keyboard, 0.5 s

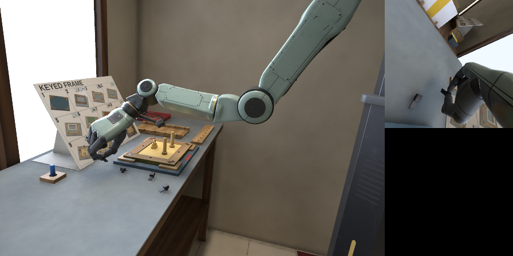R -269 336 751, -38 92 14, -54 -9 -84, 1, tips 22 40 128, 24 68 131, 8 53 78, -14 50 70. Base. Camera 374, 2 28 96, 100 -7 0

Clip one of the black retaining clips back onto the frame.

> d51 r5 w103 k3 q8 l8 x1 middle 0 1 -1 ring 0 1 -2
